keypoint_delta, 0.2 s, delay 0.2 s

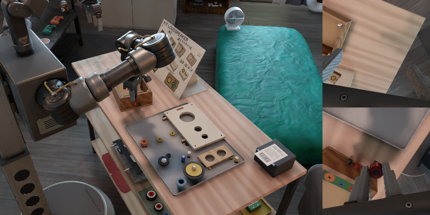R -121 955 1227, 0 100 -1, -37 -1 -93, 21. L -346 790 1635, 0 100 0, -58 0 81, 110. Base. Camera 1892, 0 64 77, 100 -1 0

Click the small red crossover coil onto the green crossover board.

R451509607492499482507499522 L500500500 B500500500
